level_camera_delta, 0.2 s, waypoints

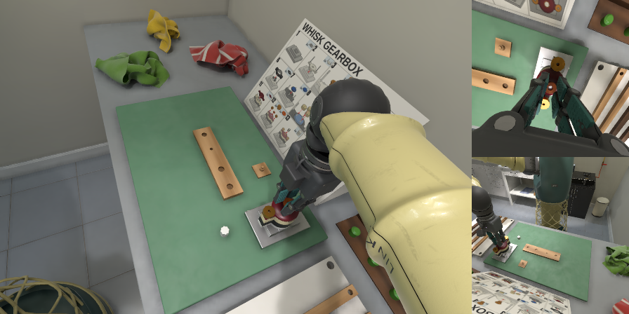R 161 415 214, 1 100 1, 41 0 -91, 17. Base. Camera 1361, 10 80 60, 99 -12 0

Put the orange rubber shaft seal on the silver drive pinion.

R499504501500500500495 B500500500
